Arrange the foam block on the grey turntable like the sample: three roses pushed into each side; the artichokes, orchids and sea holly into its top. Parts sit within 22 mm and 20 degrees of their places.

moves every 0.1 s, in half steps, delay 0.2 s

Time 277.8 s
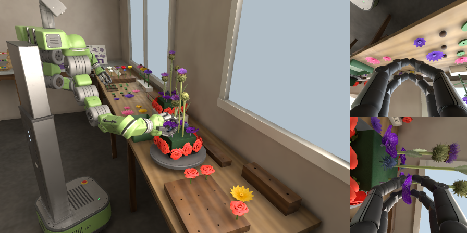C524 R504616493570523568514403519010t518489646i518515646m482511646r482486646e411616508 L364631714558581490509505599000t519508646i518495646m482493646r482506646e310622658

R497522500
R497524500t500506498i500489496m500491496r500507497 Lm500503499
R497520500t500507498i500487496m500489496r500508497
R497514500t500507497i500486495m500487495r500509497
R497510500
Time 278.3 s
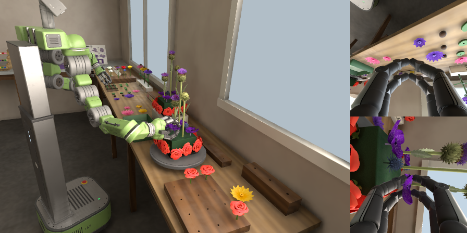C524 R504621493570523568513403519009t518490646i518516646m482512646r482487646e411617509 L364631714558581490509505599000t519508646i518495646m482494646r482507646e310622658

hold
hold
hold
R496498501502500503500t500506498i500489496m500491497r500507498
R496498498503500508500t500502499i500496499m500497499r500502499
R496498498497502512500t500499500i500501500m500501500r500499500
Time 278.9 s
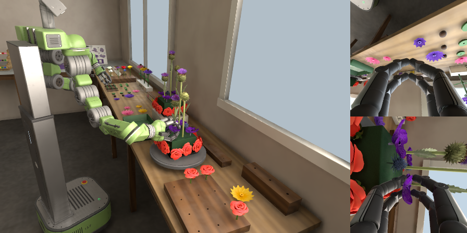C524 R504623493570523568514403519009t519490646i518515646m482512646r482487646e411617509 L364631714558581490509505599000t519508646i518495646m482493646r482507646e310622658

R494496499487502517500i500502500
R490494497479500522500t500498500i500502500m500501500r500498500
R489492491474500526500t500498500i500502500m500501500r500498500
R485488486471500528500t500493500i500505500m500505499r500494500
R484488485472500530500t500487500i500511499m500512499r500487499
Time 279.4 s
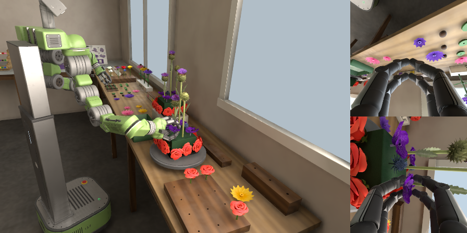C524 R503623492566540564529408528014t519488646i518518647m482515647r482484646e412614509 L364631714558581490509505599000t519508646i518495646m482493646r482507646e310622658

R489490491482500520500t500485500i500514499m500516499r500482499
R495494496t500488500i500509500m500511500r500487500
Ri500503500r500496500
Rr500501501
R496498501498500501500
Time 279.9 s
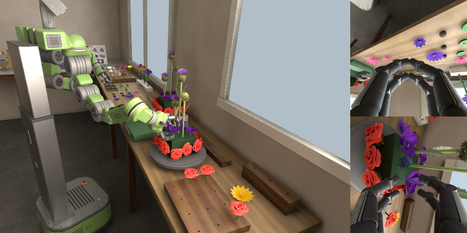C524 R501622490557560556543420541044t519471646i518531646m482530646r482468646e415609508 L364631714558581490509505599000t519508646i518495646m482493646r482507646e310622658

R496504501490500507500 Li500503499
R496510501483500515500r500501500
R497514500486500515500
R497518500491500509500 Lr500496499
R497522500
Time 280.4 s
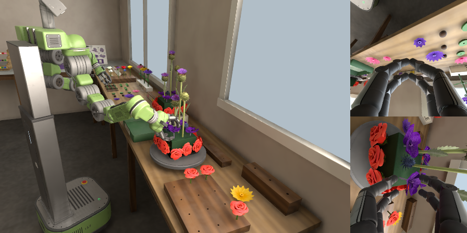C524 R501624489553568551549427547044t519470646i518531646m482530646r482469647e417607509 L364631714558581490509505599000t519508646i518495646m482493646r482507646e310622658

R497524500
R497522500i500495501m500499501
R497518500 Lm500504498
Ri500493500
Ri500492499m500497500
